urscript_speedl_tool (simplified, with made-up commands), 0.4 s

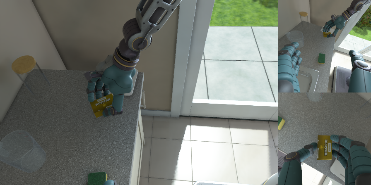R -201 718 492, -47 88 -10, -43 -13 89, 57, tips 0 -44 232, 37 34 233, 0 41 235, -37 38 235. L -220 526 93, -1 52 85, 97 -19 13, 202, tips 0 120 232, 37 -117 234, 0 -117 234, -37 -117 234. Camera 819, -6 80 60, 100 7 0

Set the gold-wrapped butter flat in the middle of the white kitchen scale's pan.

right: speedl(in_tool([-0.112, 0.167, -0.047, 0.00, 0.00, 0.00]), a=5)
right: rq_move(202)
right: set_thumb([0.000, 0.000, 0.000])
right: set_index([0.000, 0.000, 0.000])
right: set_middle([0.000, 0.000, 0.000])
right: set_ring([0.000, 0.000, 0.000])
left: speedl(in_tool([0.001, 0.000, 0.000, 0.00, 0.00, 0.00]), a=5)
left: rq_move(0)
left: set_thumb([0.000, 0.000, 0.000])
left: set_index([0.000, 0.000, 0.000])
left: set_middle([0.000, 0.000, 0.000])
left: set_ring([0.000, 0.000, 0.000])
